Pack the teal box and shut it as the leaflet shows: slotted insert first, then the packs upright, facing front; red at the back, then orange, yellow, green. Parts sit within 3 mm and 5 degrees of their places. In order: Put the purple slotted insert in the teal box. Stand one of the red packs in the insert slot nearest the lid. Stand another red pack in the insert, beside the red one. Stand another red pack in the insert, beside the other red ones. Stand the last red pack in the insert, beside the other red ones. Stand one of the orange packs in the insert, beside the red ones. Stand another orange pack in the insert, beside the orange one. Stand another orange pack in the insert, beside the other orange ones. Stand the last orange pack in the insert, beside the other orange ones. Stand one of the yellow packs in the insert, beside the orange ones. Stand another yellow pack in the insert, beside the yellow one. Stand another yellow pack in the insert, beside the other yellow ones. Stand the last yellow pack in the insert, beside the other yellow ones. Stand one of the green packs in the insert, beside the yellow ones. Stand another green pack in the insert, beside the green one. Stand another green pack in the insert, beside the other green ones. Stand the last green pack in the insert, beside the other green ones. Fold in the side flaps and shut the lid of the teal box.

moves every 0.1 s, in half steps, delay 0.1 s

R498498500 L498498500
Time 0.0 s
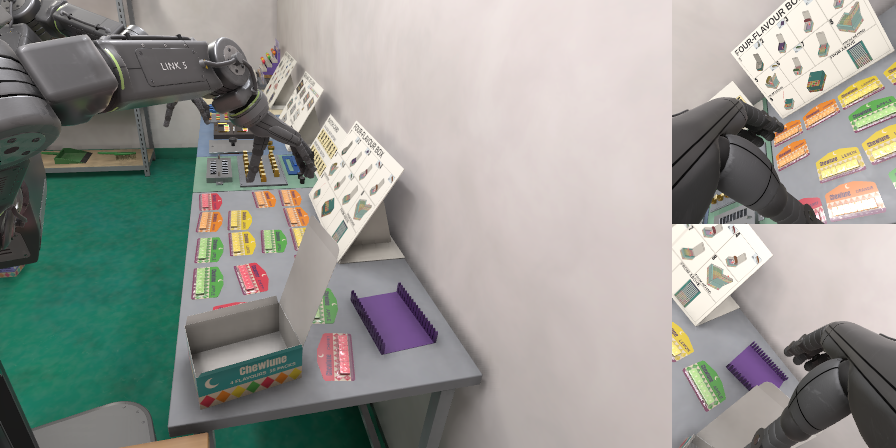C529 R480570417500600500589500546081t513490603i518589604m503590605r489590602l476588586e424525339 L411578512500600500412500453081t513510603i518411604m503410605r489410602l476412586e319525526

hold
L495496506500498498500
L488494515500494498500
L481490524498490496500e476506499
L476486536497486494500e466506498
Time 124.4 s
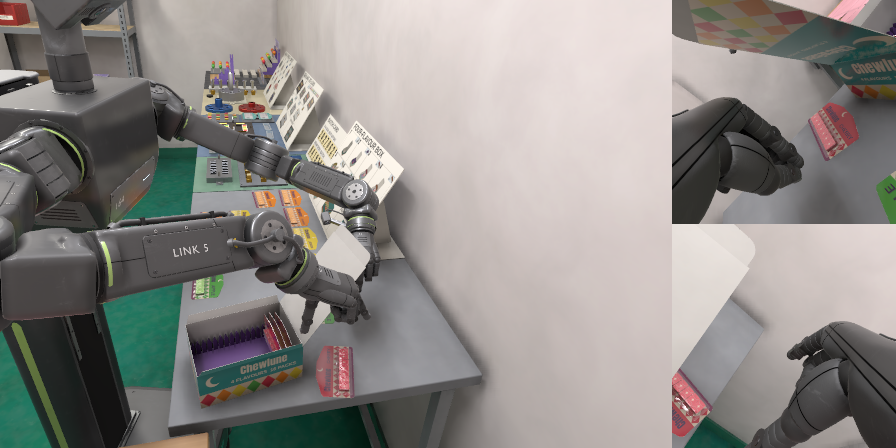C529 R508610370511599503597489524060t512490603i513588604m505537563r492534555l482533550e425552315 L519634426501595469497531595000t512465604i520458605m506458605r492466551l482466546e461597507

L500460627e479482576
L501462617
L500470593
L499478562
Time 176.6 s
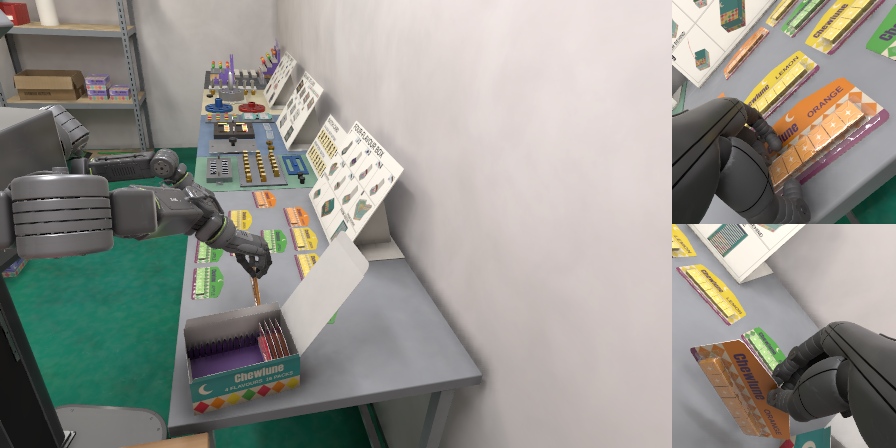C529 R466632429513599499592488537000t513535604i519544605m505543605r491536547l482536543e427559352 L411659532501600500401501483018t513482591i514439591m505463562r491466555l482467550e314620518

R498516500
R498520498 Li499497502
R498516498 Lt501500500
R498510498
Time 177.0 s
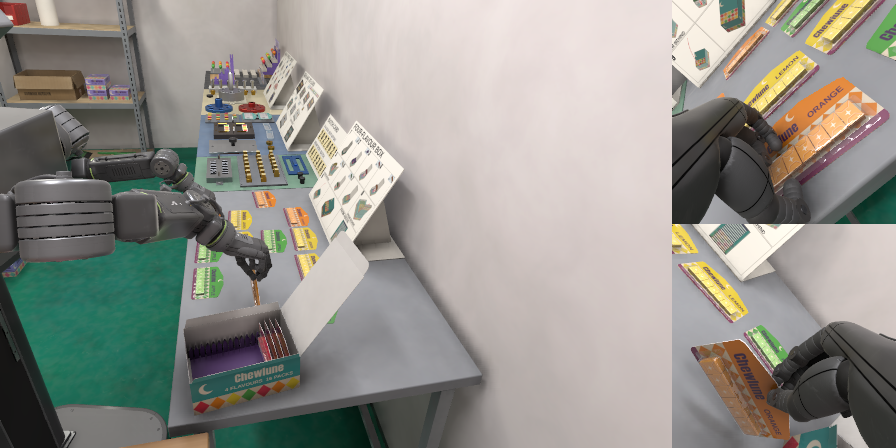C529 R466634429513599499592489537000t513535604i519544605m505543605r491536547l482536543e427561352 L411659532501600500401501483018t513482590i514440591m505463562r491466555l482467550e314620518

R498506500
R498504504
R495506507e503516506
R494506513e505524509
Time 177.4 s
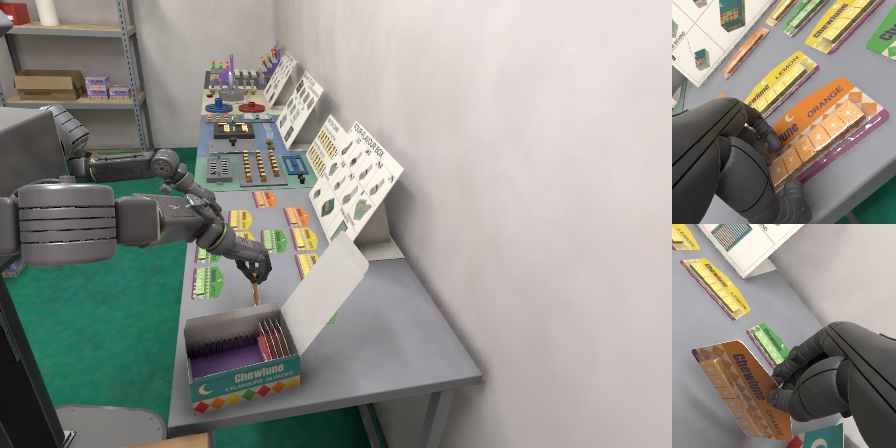C529 R466636429513599499592488537000t513535604i519544605m505543605r491536547l482536543e427562353 L411659532501600500401501483018t514482590i514439591m505463562r491466555l482467550e314620518

R492508515e505526509
R492510517e505522511
R492512519
R492512519
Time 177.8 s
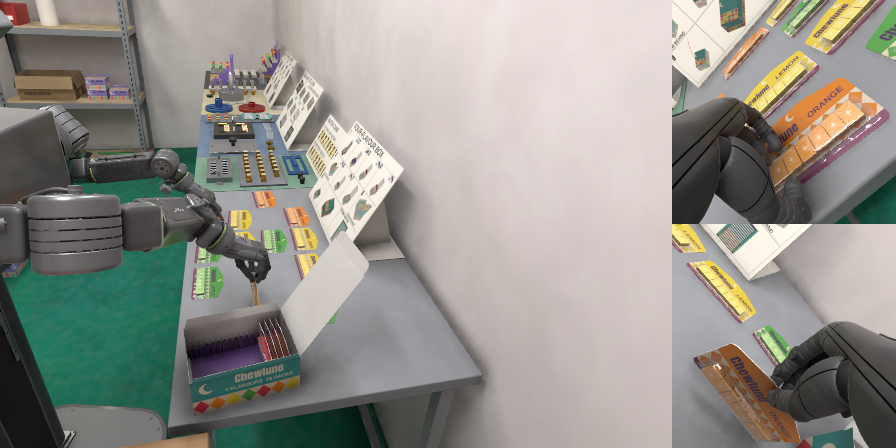C529 R465637432513599499592489537000t513535604i519544605m505543604r491536547l482536543e428567355 L411659532501600500401501483018t514482590i514439591m505463562r491466555l482467550e314620518

R492512519
R492510515
R494510513
R495508509
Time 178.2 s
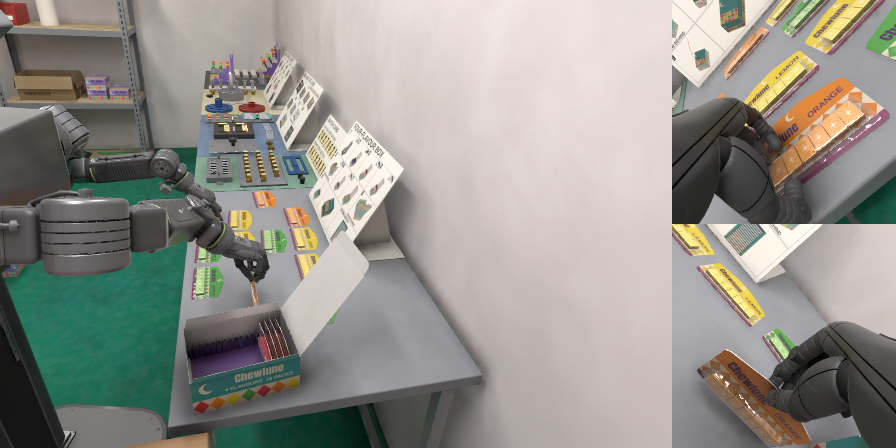C529 R464640435513599499592489537000t513535604i519544605m505543604r491536547l482536543e429569358 L411659532501600500401501483018t514482590i514440591m505463562r491466555l482467550e314620518

R495508507 Li499496502
hold
hold
R498494500
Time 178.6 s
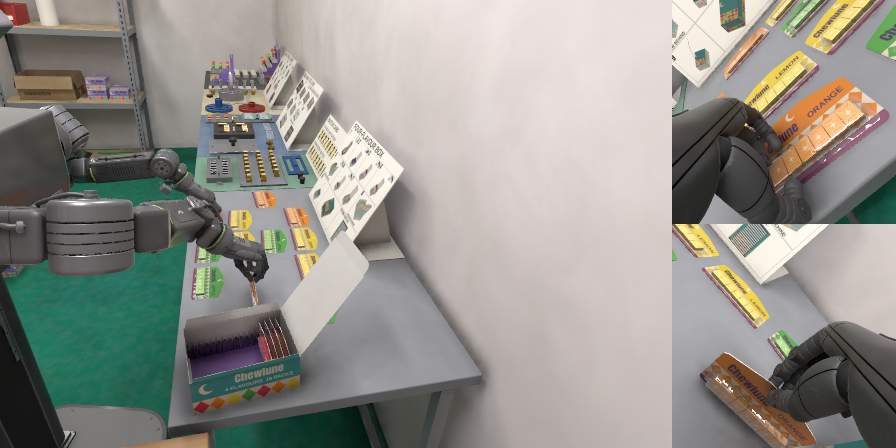C529 R463641437513599499592488537000t513535604i519544605m505543604r491536547l482536543e429569359 L411659532501600500401501483018t514482590i514439591m505463562r491466555l482467550e314620518

R498484498
R498470498
R498456496500502500500
R498428486500508500500e491450489 Li499496503
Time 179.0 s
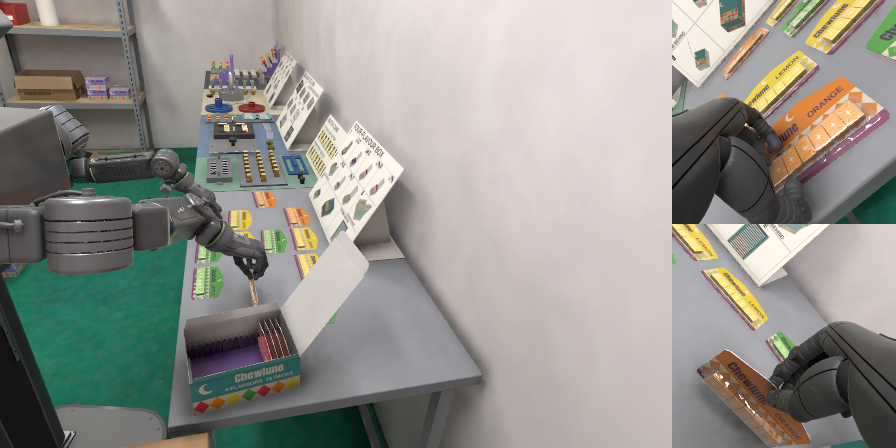C529 R463638437513599499592488537000t513535604i519544605m505543604r491536547l482536543e429568358 L411659532501600500401501483018t514482590i514439591m505463562r491466555l482467550e314620518

R497404473500516500500e486434478
R493388451500524500500e478418465
R494390427498528500500e469416450
R501404403498522500500e462430425
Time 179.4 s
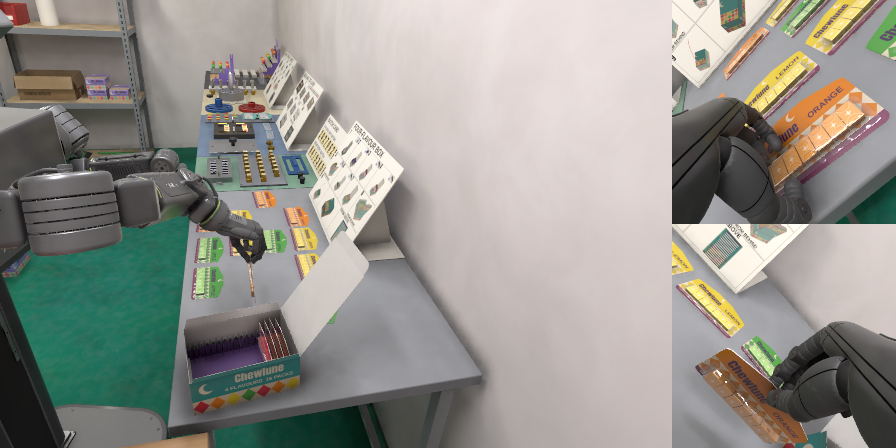C529 R463623432513599498595488529000t513535604i519544605m505543605r491536547l482536543e427558355 L411659532501600500401501483018t514482590i514440592m505463562r491466555l482467550e314620518

R511424386e457454403 Li499496502
R528454376500496500500e455490382
R545480372500482500500e454520376
R550500375500472500500e451534382
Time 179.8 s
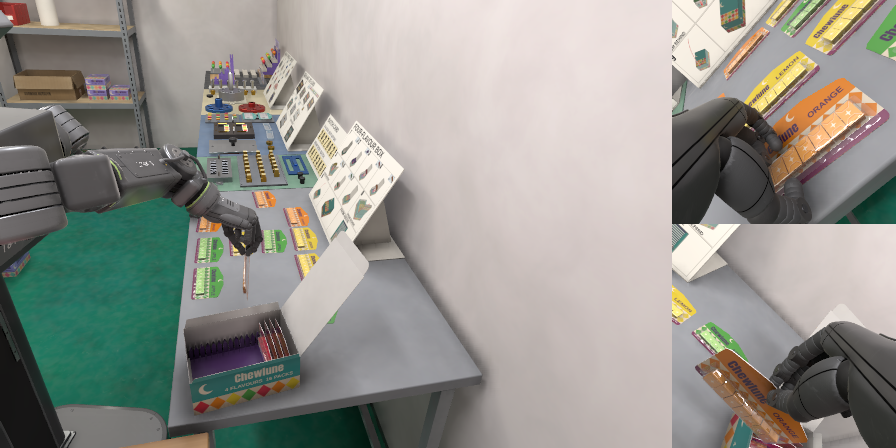C529 R465609414513599497597488521000t513535604i519544605m505543605r491536547l482536543e419549338 L411659532501600500401501483018t514482590i514439592m505463562r491466555l482467550e314620518

R547510385498470500500e451532400 Li499496502
R536514410500478500500t500513495i500493498m500494497e461526431
R525514438500488500500
R512510469
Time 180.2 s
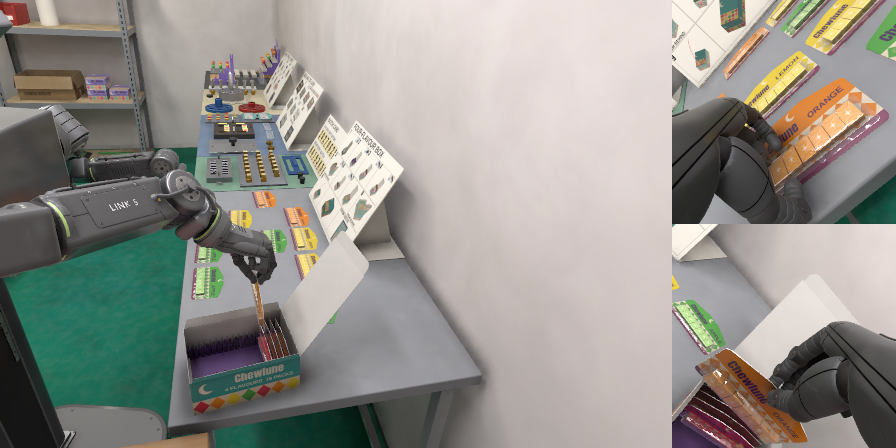C529 R474610393513599499592488537000t513535604i519544605m505543605r491536547l482536543e411554320 L411659532501600500401501483018t514482590i514439592m505463562r491466555l482467550e314620518

Ri498495498
R500500498
hold
hold
